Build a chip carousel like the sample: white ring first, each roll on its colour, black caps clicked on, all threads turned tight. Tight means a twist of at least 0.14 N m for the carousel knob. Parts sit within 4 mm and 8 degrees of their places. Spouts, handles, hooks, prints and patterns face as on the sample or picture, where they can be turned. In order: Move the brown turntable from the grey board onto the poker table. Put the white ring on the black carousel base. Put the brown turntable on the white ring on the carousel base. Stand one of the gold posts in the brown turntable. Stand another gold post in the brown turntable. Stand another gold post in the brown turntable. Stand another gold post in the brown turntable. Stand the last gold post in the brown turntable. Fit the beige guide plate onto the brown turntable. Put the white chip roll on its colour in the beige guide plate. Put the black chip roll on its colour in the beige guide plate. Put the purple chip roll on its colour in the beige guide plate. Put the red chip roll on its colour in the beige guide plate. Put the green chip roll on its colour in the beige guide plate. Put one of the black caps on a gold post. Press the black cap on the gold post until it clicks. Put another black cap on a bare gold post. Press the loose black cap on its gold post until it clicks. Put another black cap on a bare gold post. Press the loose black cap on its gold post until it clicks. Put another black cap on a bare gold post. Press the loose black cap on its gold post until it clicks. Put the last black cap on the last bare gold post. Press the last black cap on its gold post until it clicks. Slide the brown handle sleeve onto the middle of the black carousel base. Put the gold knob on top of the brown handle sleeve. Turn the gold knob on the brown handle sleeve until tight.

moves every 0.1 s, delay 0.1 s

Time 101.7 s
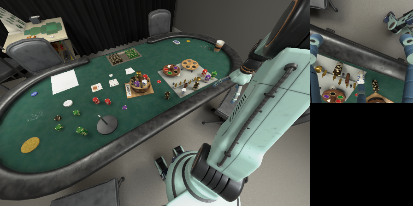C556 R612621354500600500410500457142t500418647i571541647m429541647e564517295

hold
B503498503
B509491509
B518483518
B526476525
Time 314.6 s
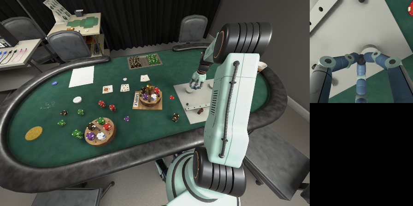C556 R573651386501600501444500583010t500487645i511507645m489506645e554535320

R452498471499497501500
R453498471499496501500
R453498471500496500500
R453498471500496500500t500524484i469481473m532483473
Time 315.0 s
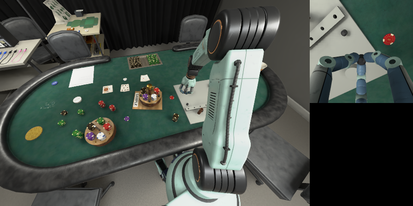C556 R552650374501600501440500580010t500487645i511507645m489506645e544527312

R452498471499496500500
R452498471499497500500
R453498471500497501500
R452498471500496501500t500525484i468480472m532482472
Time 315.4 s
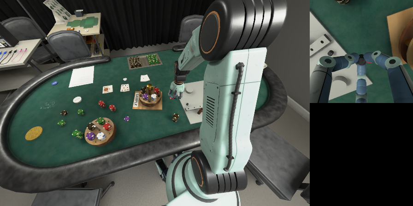C556 R532649361502600501436500577010t500487645i512506645m490507645e536521304

R452498471499496500500
R452498471499496500500
R452498471499496501500
R453498471500496501500
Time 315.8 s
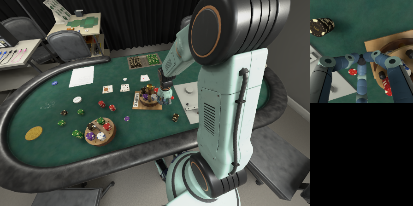C556 R511648348502600501431501573010t500487645i513504645m491508645e529519297

R453498471500497500500i466484472m530480473
R452498471499497500500i464485471m528479474
R452499471499496501500i463487472m526478475
R453499471500496501500
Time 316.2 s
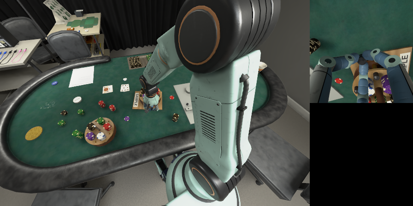C556 R490648336502600501427501569010t500487645i514503646m493509644e522518292

R453499471500496501500i463488472m525477476
R452498470499496500500
R452498471499497500500
R453499471500497501500
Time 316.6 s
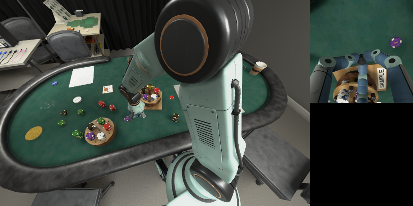C556 R469647323503600501424501565010t500487645i513505646m491508645e513519289

R453499471500496501500t501524485m526478475
R452498471499496501500
R452499471499496500500t501523485i466486473
R452499471500496500500
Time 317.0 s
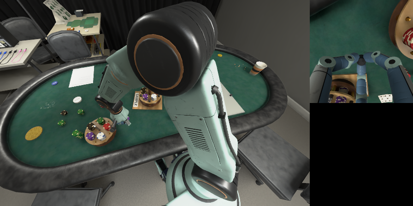C556 R449646311503600501420501560010t500487645i508508645m487504646e503523285

R453498471500497501500t501523485i472482475m532484474
R453498470499497501500t501523485i479478479m537489473
R454499471499496500500t500514491i495472489m529508486
R454500472500496500500t500503500i496477492m517510496
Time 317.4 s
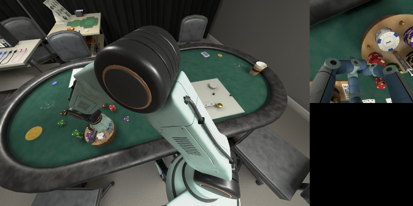C556 R428645298503600501417502556011t500504634i490515637m497482633e492529281

R459500475500497500500t500496505i502480497m511513502
R468501480500498501500t500493507i502483498m509514503
R477503485t500483511i520497509m493519508
R485505491
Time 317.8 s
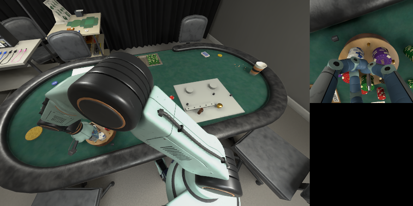C556 R414646289503600502415501553004t500503638i492511640m491489642e483535277

R493504496
Rm501507501
Ri504498501m501504500
R500500500t500498500
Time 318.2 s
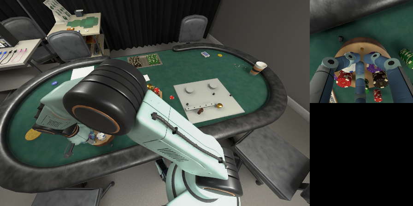C556 R412647288502600501415501553008t500489646i509508646m488504646e481537276

hold
R502500500500502501500t500491500i508503500m493505500
R507498501498508503500t500489500i510505500m491506500
R512495502497514506500
